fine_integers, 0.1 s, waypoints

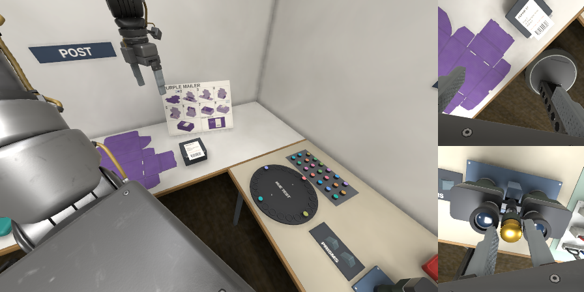R 366 -382 1069, 0 0 -100, -6 -100 0, 34. L 372 529 1269, 0 0 -100, 0 -100 0, 110. Base. Head 37 44. Camera 116 50 1464, 58 44 -69, 60 -80 0
36604,-38224,106879,-31380,866,-27,3374,37157,52880,126886,31412,0,1,11000,0,0,0,6475,7652

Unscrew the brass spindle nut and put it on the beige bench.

36592,-38283,106930,-31343,1247,-22,0,37140,52929,126883,31412,0,2,11000,1,0,-1,6475,7652
